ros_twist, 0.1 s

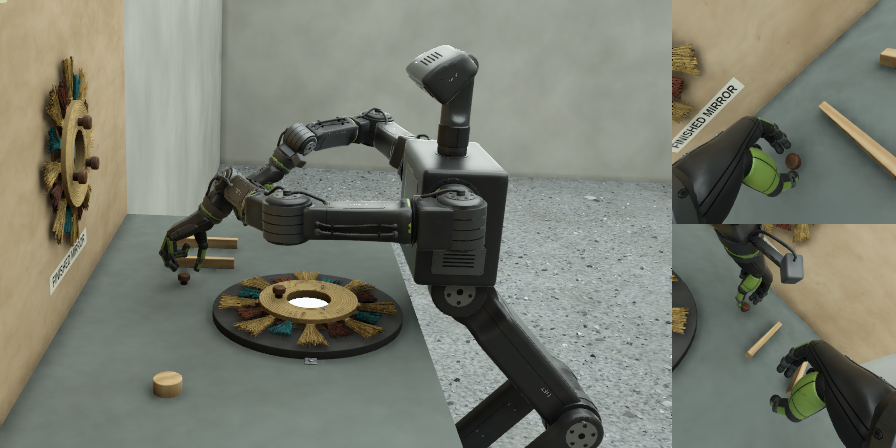R 429 -285 942, 0 0 -100, 99 17 0, 34, tips 14 22 124, 24 71 125, 7 71 125, -10 41 66, -21 39 59. L 577 -108 885, 0 0 -100, -99 10 0, 34, tips 15 -22 125, 24 -71 125, 6 -71 125, -10 -40 66, -21 -39 60. Base. Camera 383 1677 1580, -7 -95 -31, -100 6 6

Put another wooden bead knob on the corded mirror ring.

right_twist: {linear: {x: 0.000, y: 0.000, z: 0.000}, angular: {x: 0.00, y: 0.00, z: 0.00}}
right_gripper: {position: 0.034}
right_thumb: {thumb_x: 0.000, thumb_y: 0.000, thumb_z: 0.000}
right_index: {index_x: 0.000, index_y: 0.000, index_z: 0.000}
right_middle: {middle_x: 0.000, middle_y: 0.000, middle_z: 0.000}
right_ring: {ring_x: 0.000, ring_y: 0.000, ring_z: 0.000}
right_little: {little_x: 0.000, little_y: 0.000, little_z: 0.000}
left_twist: {linear: {x: 0.006, y: -0.002, z: -0.003}, angular: {x: 0.00, y: 0.00, z: 0.00}}
left_gripper: {position: 0.034}
left_thumb: {thumb_x: 0.000, thumb_y: 0.000, thumb_z: 0.000}
left_index: {index_x: 0.000, index_y: 0.000, index_z: 0.000}
left_middle: {middle_x: 0.000, middle_y: 0.000, middle_z: 0.000}
left_ring: {ring_x: 0.000, ring_y: 0.000, ring_z: 0.000}
left_little: {little_x: 0.000, little_y: 0.000, little_z: 0.000}
cmd_vel: {linear: {x: 0.000, y: 0.000}, angular: {z: 0.00}}
